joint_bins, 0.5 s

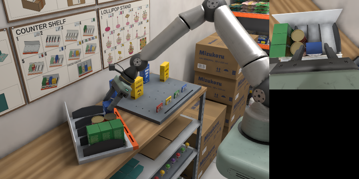R joints 28 48 52 106 -19 12 -39, 619 207 133, 36 55 -76, 85 -52 3, 65. Torso joints 579. Base. Camera -77 885 688, 56 -69 -45, -79 -61 -3

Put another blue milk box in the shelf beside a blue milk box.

141 112 145 123 137 151 130 150 128 128 128 128
